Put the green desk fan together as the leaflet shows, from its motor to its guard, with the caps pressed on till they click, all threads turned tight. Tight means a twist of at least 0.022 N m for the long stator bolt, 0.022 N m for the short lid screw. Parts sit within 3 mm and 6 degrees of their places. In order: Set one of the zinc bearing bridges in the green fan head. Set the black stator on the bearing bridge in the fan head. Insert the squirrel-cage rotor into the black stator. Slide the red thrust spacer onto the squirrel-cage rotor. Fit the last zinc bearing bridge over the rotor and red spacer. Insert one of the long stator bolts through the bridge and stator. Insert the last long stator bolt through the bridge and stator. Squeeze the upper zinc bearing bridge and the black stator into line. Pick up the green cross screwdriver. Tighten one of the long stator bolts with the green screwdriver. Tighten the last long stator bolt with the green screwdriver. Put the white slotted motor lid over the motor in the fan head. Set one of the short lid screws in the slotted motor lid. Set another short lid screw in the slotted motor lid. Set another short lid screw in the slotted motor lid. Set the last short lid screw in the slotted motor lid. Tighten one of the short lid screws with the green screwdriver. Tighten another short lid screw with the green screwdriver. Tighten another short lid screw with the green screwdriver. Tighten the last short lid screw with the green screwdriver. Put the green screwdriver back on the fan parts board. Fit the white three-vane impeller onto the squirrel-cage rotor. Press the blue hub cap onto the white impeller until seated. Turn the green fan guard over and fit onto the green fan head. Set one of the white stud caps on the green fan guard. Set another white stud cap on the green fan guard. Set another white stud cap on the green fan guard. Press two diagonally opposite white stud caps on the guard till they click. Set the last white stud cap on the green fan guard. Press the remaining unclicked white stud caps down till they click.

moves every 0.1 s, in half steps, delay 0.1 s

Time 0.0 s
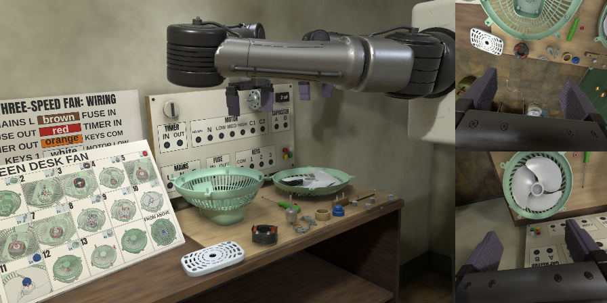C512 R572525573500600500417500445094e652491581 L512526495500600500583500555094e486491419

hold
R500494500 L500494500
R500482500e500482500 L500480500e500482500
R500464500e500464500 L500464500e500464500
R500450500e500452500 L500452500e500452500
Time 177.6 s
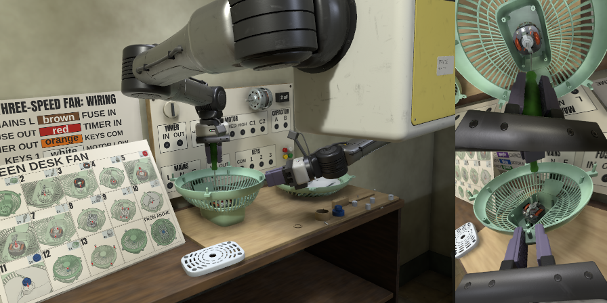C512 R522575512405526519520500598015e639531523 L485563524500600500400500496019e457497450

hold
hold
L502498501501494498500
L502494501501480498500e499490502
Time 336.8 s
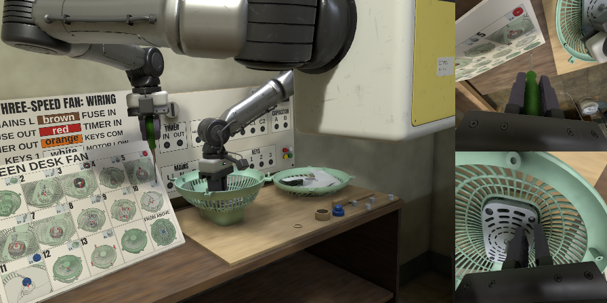C512 R487581506500600500445500417012e557499528 L449537485500600500600500508019e426474409

R500488500
hold
hold
hold
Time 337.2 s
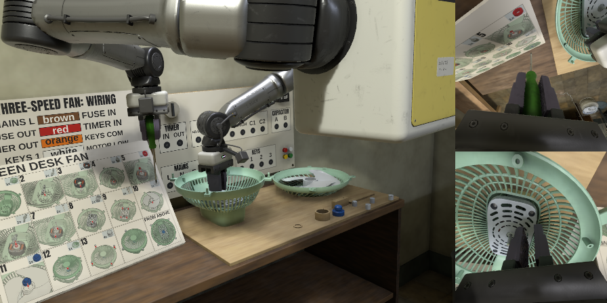C512 R487579506500600500445500417012e557498528 L449537485500600500600500508019e426474409

R506476502502530514508
R516452502502560530516
R525442504499576537500
R528450504492578539517 L505500504500498500500
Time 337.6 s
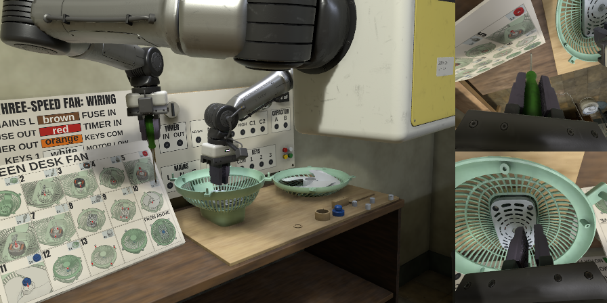C512 R490571506484599503421489440020e567494534 L449537485500600500600500508019e426474409

R529462502486580540500 L519502521500484500500
R533474503482578542500 L538504543500468500500
R536486506476576543500 L557506563500456500500
R541492507472574545500 L565506572500448500500e542498579
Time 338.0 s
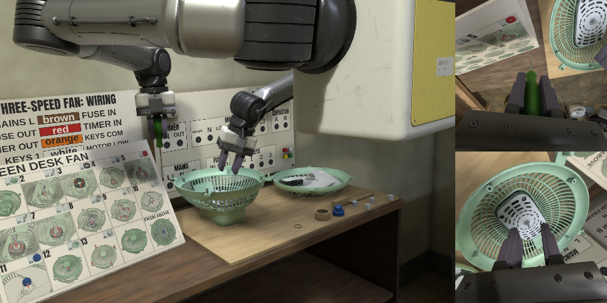C512 R496565507458590508409458493029e585499539 L456537493500600500596500527019e430475417

R542496505467570545500 L569506577500444500500e549498582
R543496504463568547500 L567504576502442501500e554502581
R543498504457564548500 L567508573502442501500e556506575
R543498504456558546500 L560510566500442500500e555508566
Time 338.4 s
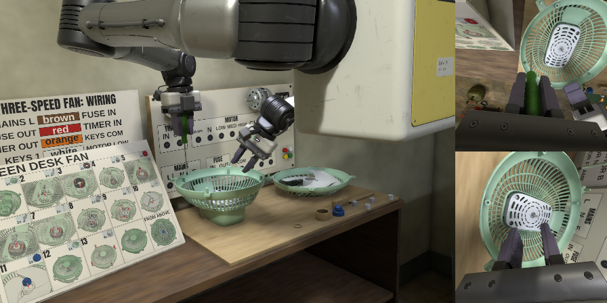C512 R505563508435575513437438547029e607514538 L470539509500600500577500564019e441475435

R533498503463544537500 L542512546500448500500e541510548
R523498503472530526500 L526512528500454500500e528504530
R514498501477522520500 L515512520502458501500
R516500500478520521500e549552464 L514512518500458500500
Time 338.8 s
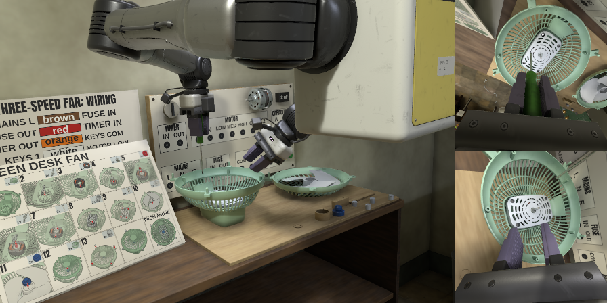C512 R511563508424563515466441574029e621523533 L477541517499600500550500587019e448476443

R517500501478520521500e557584441 L516514518501458498500
R523500500474522523500e565598421 L518514516501456498500
R523498500469522526500e562590412 L516516515502452501500
R525498504468522528500e558580411 L515518517500450500500
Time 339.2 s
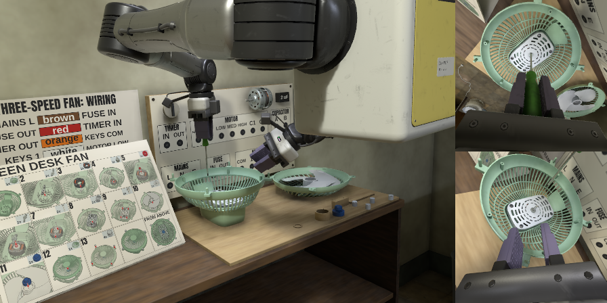C512 R515562509416552516488453587029e634541518 L480544520500600500519500598019e452478446

R528498504462524531500e556568407 L513520516500442500500
R533498503451528540500e561560398 L510522510500422500500
R542508502445528543500e562554386 L505524504500410500500
R550530504454520535500e561542390 L503524500500416500500
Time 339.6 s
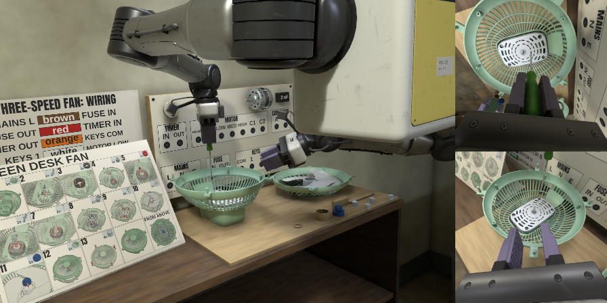C512 R522562509408534518513485598029e646554497 L483549523500600500467500595019e455480449

R550546504471512523500e551524413 L500520500500434500500
R538546504487506513500e535510443 L499510502500458500500
R523538503e519504466 L499504502500480500500
R509520502e506504482
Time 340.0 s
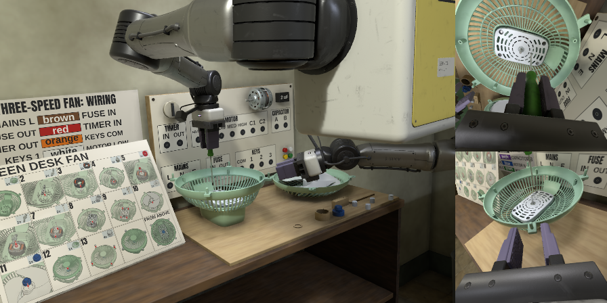C512 R531571510405526519520500598029e654557484 L483552523500600500438500578019e455481450

R503508500e500504490
L500500500500500500500
L500500500
hold
hold
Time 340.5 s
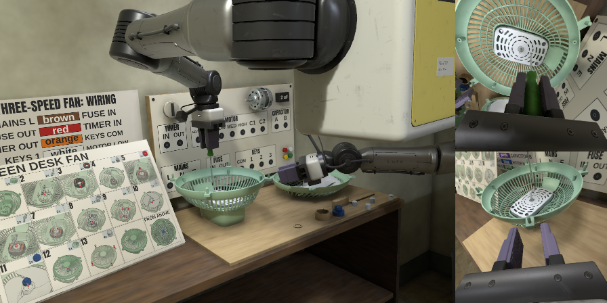C512 R531572510405526519520500598029e654557483 L483552523500600500437500578019e455481450

R480506502
R464510507e461530492
R453510508e450536486
R458510505e453532486
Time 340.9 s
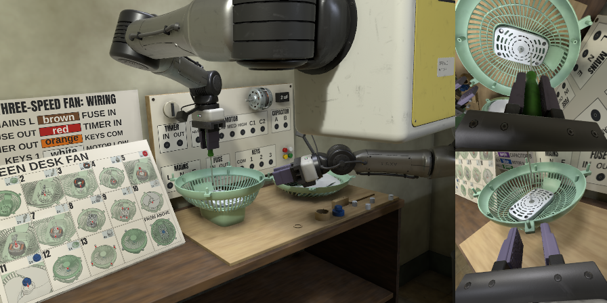C512 R525574511405526519520500598029e648562482 L482552523500600500437500578019e455481450

R475506503e469520491
hold
R502500501
R502500501500500500492
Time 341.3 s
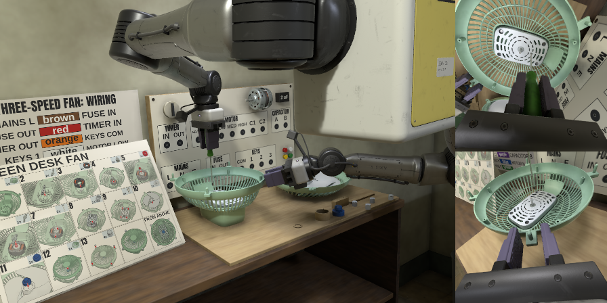C512 R522575512405526519520500598029e644564480 L483552523500600500437500578019e455481450

hold
hold
R500500500500500500492
hold
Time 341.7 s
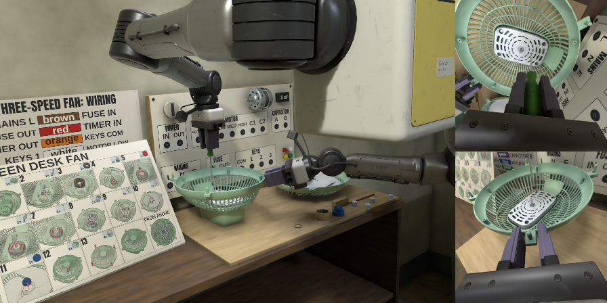C512 R522575512405526519520500598016e644564481 L483552523500600500437500578019e455481450

R500500500500500500493
hold
R500500500500500500493
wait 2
R515500494e514498486
